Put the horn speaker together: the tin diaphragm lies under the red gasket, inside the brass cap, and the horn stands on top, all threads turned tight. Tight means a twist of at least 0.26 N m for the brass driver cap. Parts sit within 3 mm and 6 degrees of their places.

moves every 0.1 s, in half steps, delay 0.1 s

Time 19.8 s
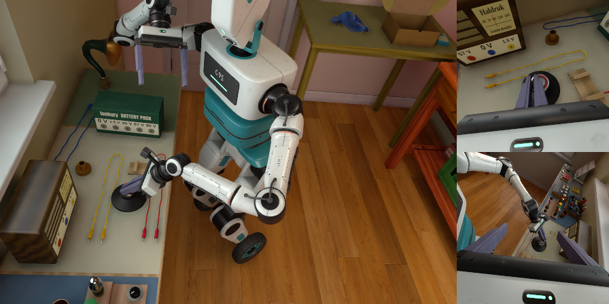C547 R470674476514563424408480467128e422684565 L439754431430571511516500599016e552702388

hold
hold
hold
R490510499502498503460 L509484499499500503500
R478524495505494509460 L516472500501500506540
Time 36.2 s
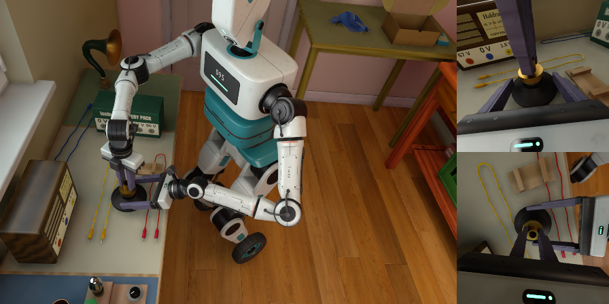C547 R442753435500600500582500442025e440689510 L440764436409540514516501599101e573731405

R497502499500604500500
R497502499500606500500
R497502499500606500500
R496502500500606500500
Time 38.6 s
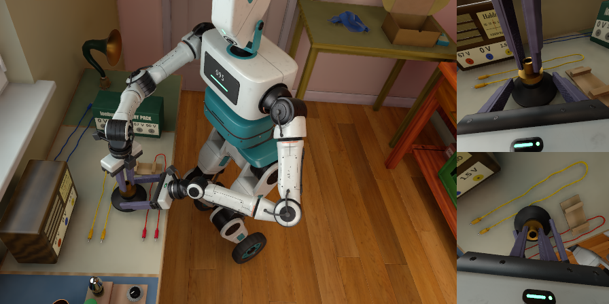C547 R441754435500600500573500569025e445701509 L440764436409540514516501599101e573732405

R500502500500584500500
R500502500500564500500
R500502500500536500500
hold
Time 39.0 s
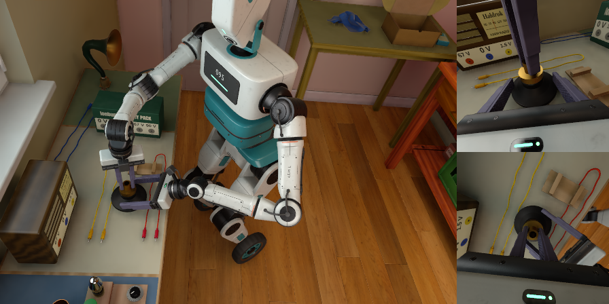C547 R441754435500600500597500526025e447704508 L440764436409540514516501599101e573731405

hold
R500502500500500500515
hold
R499502498500498500500
hold
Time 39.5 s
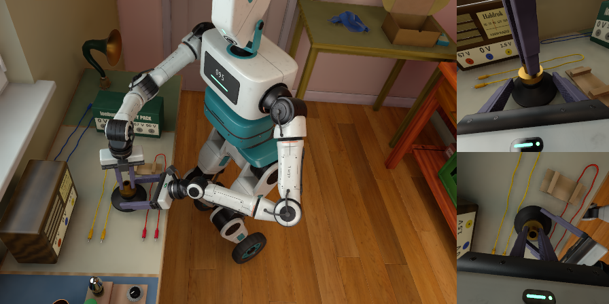C547 R441754436500600500597500525037e447704508 L440764436409540514516501599101e573731405

R499500498500496500500
R497500499500474500500
R497502499500448500500
R499502498500422500500
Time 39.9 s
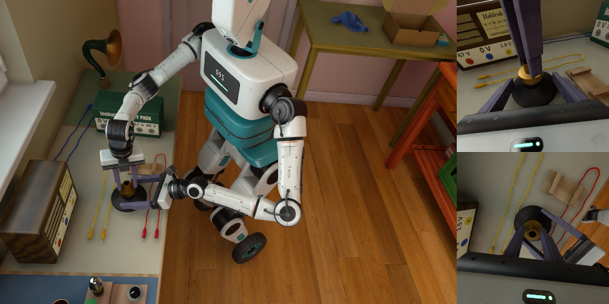C547 R441754435500600500592500539040e446703509 L440764436409540514516501599101e573731405

R499502498500404500500
R497502499500396500500
R497502499502394499500
R497500499502392499500
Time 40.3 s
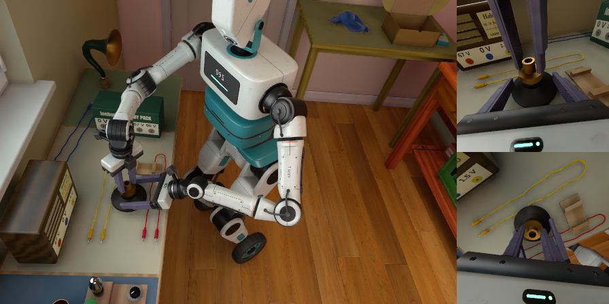C547 R441754435500600500542500591040e444699509 L440764436409540514516501599101e573731405

R499500498500392500500e495494503
R499502498500394500500
R498502501500394500500
R497502499499394498500
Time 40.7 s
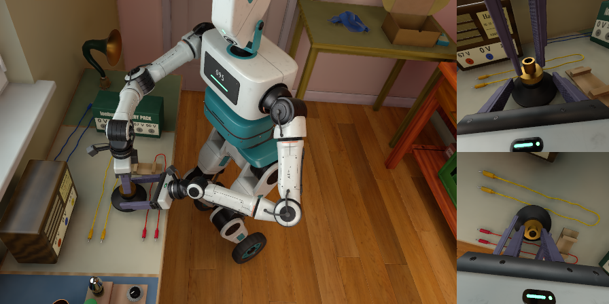C547 R441754435500600500462500592040e443697510 L440764436409540514516501599101e573732405

R499502498500394500500
R499502498500394500500
R500502500502392499500
R497502499502392499500
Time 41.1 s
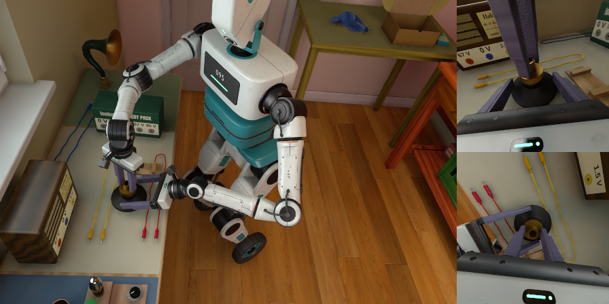C547 R442754436500600500406500535040e442694510 L440764436409540514516501599101e573732405

R497500499500394500500
R497502499500394500500
R499502498500394500500e499496498
R499502498502394499500
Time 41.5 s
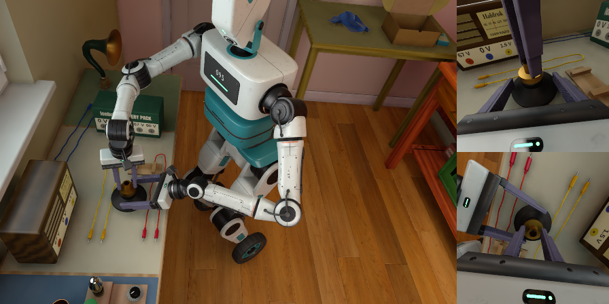C547 R441754436499600500411499455040e441692510 L440764436409540514516501599101e573731405

R500502500502392499500
R499500498500392500500
R497502499500394500500
R497502499502394499500
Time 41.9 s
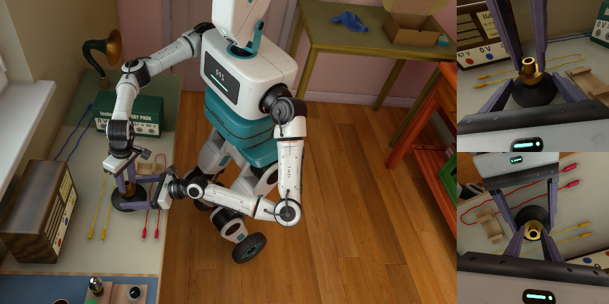C547 R441754435499600500473500404040e440690511 L440764436409540514516501599101e573731405

R500502500502392499500
R499500498500392500500
R499502498500394500500
R499502498502394499500e501500502
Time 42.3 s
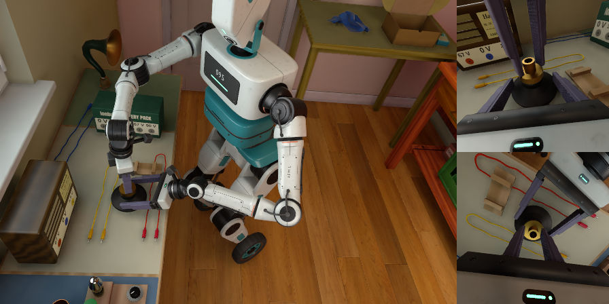C547 R441754435500600500552500415040e440688511 L440764436409540514516501599101e573731405

R497502499502396499475
R499502498500414500500
R499502498500438500500
R498502501500468500500
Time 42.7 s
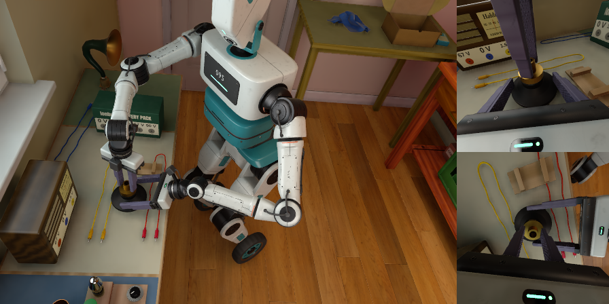C547 R442754435500600500595500469028e440688510 L440764436409540514516501599101e573732405

R497502499500498500500
R497502499502528499500
R497502499500552500500
R497502499500578500500
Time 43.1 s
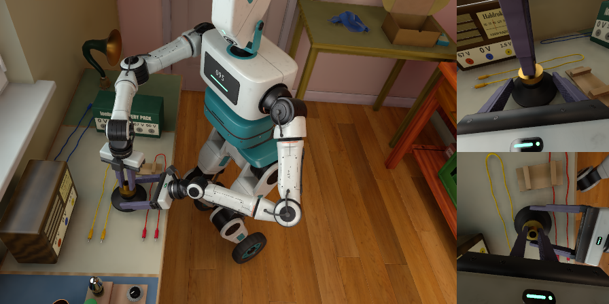C547 R441754435500600500593500463025e440688510 L440764436409540514516501599101e573732405

R497502499500598500500
R497502499500604500500 L502524499
R497502499500606500500e503510501
R497502499500606500500
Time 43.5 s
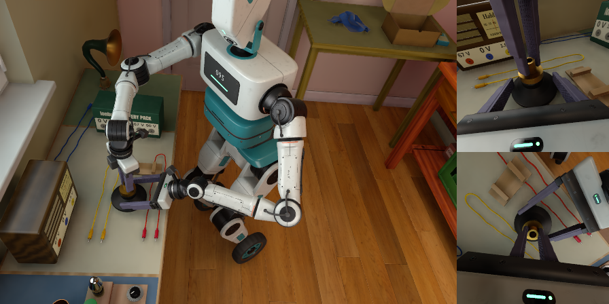C547 R442754435500600500544500410025e440689510 L440764436409540514516501599101e573731405

R498502501500606500500
R498502501500608500500
R498502501500608500500
R498502501500606500500
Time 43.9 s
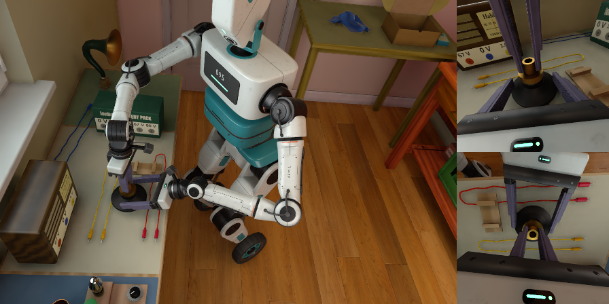C547 R442754435500600500464500407025e441690510 L440764436409540514516501599101e573731405

R498502501500606500500e502514503
R498502501498606501500
R498502501498606501500
R498502501500606500500
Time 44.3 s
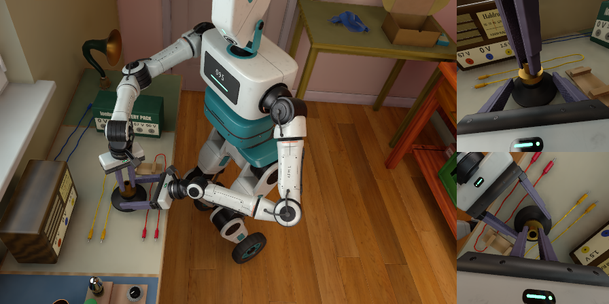C547 R441754435500600500407500462025e442693510 L440764436409540514516501599101e573731405

R499502503500606500500
R499502503500606500500
R499502503500606500500
R499502503500608500500e504518502
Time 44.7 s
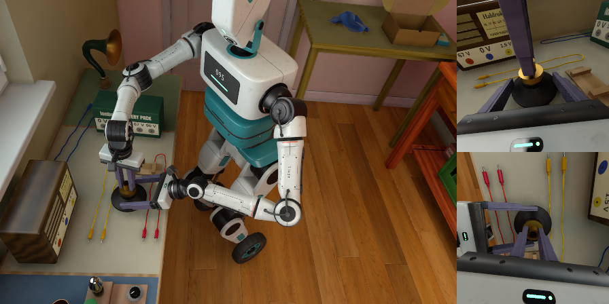C547 R441754435500600500409500542025e442694510 L440764436409540514516501599101e573731405

R499502503500608500500
R499502503500606500500
R501502502500606500500
R501502502500606500500
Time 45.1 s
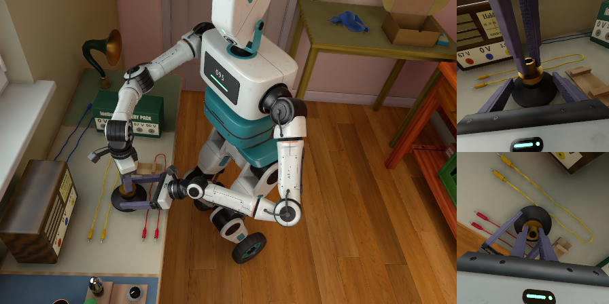C547 R441754435500600500469500595025e443697509 L440764436409540514516501599101e573731405

R501502502500606500500
R501502502500606500500e509520499
R500502500500606500500
R500502500500606500500
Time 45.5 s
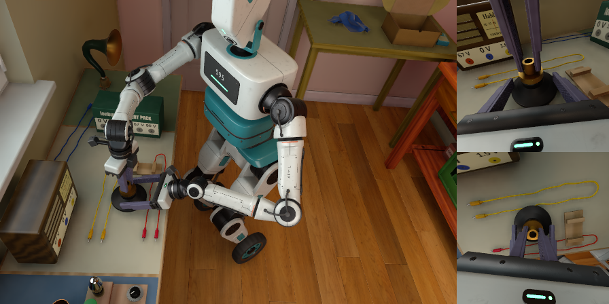C547 R441754435500600500549500587025e445701509 L440764436409540514516501599101e573731405

R500502500500602500500
R500502500500586500500
R500502500500564500500
R500502500500534500500
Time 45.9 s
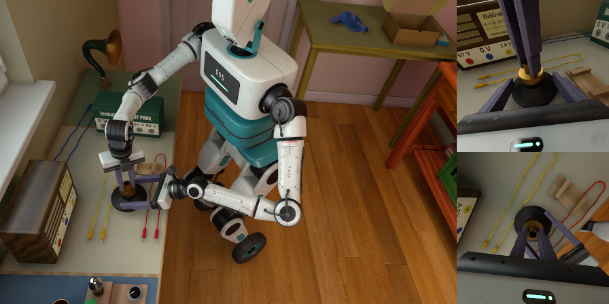C547 R441754435500600500594500535025e447703508 L440764436409540514516501599101e573731405

hold
hold
R500502500500500500515
hold
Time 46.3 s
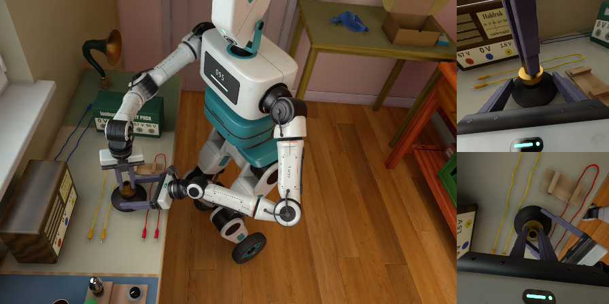C547 R441754435500600500597500526025e447703508 L440764436409540514516501599101e573731405

hold
hold
hold
hold
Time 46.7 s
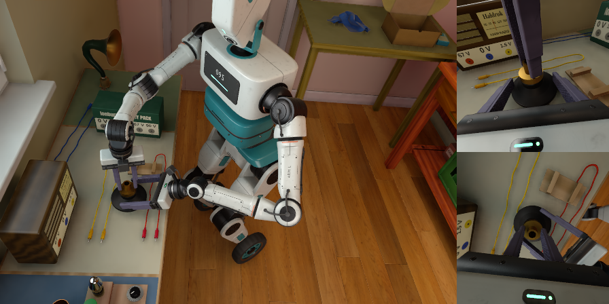C547 R442754436500600500597500526040e447703509 L440764436409540514516501599101e573731405

R497502499500496500500
R497502499500474500500
R499500498500448500500
R499500498500422500500
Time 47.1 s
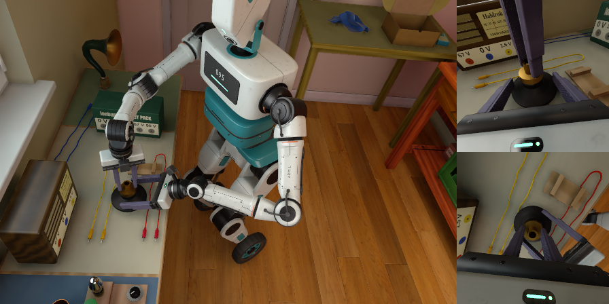C547 R442754436500600500589500545040e446702509 L440764436409540514516501599101e573731405

R499502498500404500500
R499502498500396500500
R497502499500394500500e494492501
R497500499502394499500
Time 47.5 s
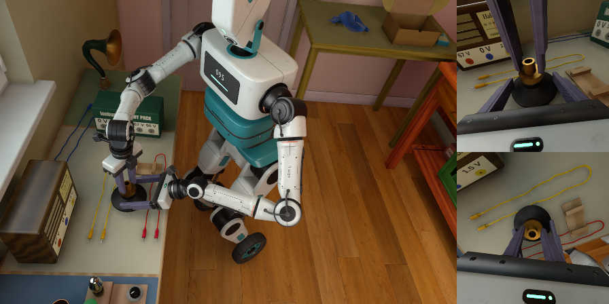C547 R441754436500600500533500595040e444700509 L440764436409540514516501599101e573731405

R499502498502394499500
R499502498500394500500
R497502499500394500500
R497502499500394500500
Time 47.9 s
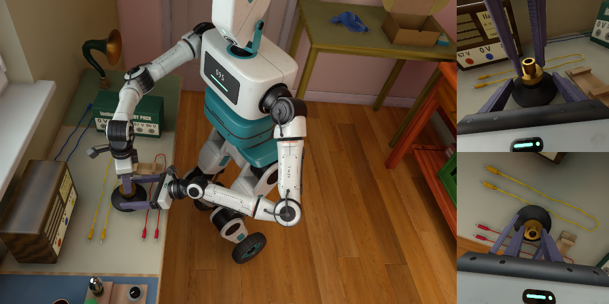C547 R441754435500600500453500588040e443696510 L440764436409540514516501599101e573731405

R499502498499394498500
R499500498499394498500
R497502499500394500500
R498502501500394500500e497496499
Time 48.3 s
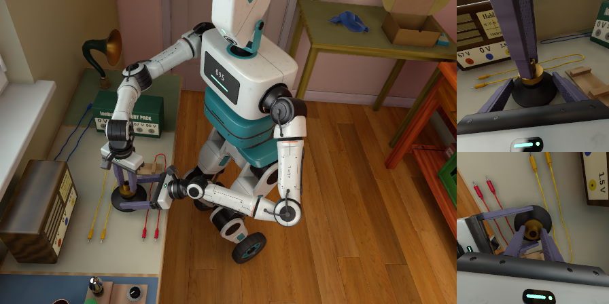C547 R441754435500600500404500526040e441694510 L440764436409540514516501599101e573731405

R500502500502394499500
R499502498500394500500
R499500498500394500500
R497502499500394500500
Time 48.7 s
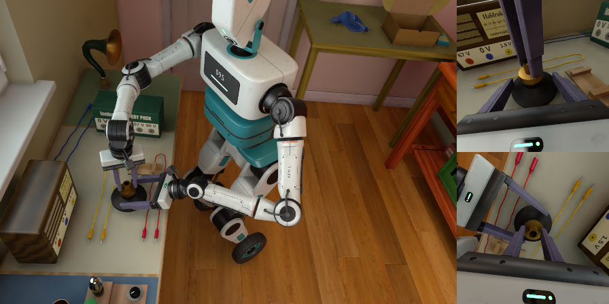C547 R442754436500600500415500448040e441692510 L440764436409540514516501599101e573731405

R499502498500392500500
R499502498502392499500
R499502498502394499500
R500502500500394500500
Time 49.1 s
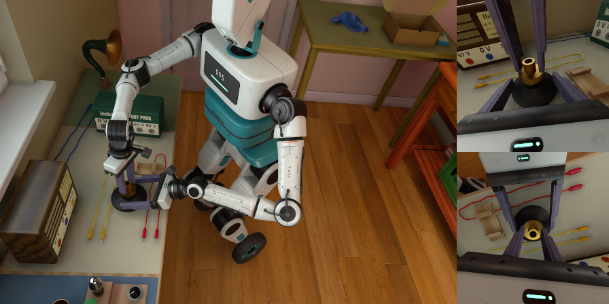C547 R442754435500600500481500402040e441690510 L440764436409540514516501599101e573731405

R497500499500394500500e499500503
R497500499500394500500
R499502498500398500475
R497502499500414500500
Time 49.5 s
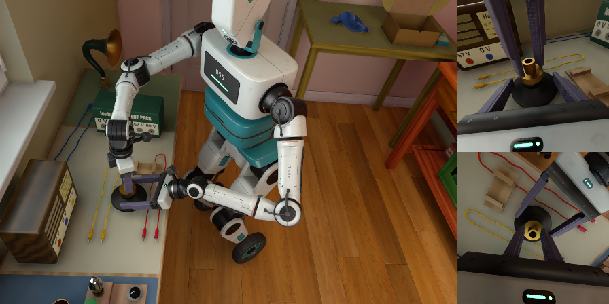C547 R441754435500600500557500418040e440689511 L440764436409540514516501599101e573731405

R498502501502436499500
R497502499502468499500
R499502498500498500500
R497502499500528500500
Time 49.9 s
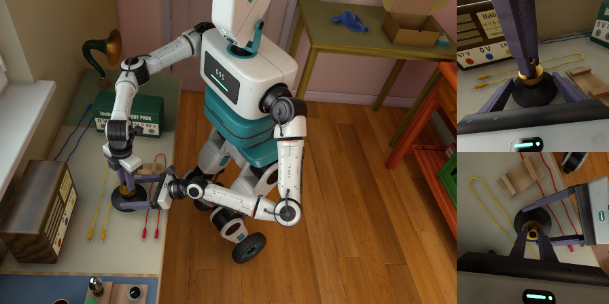C547 R442754435500600500578500437025e440688510 L440764436409540514516501599101e573731405

R497502499500552500500
R497502499500576500500
R497502499500594500500
R497502499500602500500
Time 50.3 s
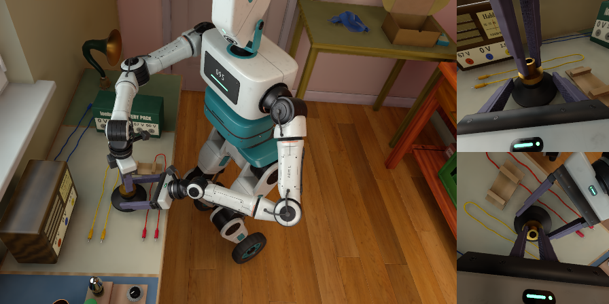C547 R442754435500600500533500406025e440689510 L440764436409540514516501599101e573731405

R497502499500604500500
R497502499500604500500e503514501
R498502501500604500500
R498502501500604500500
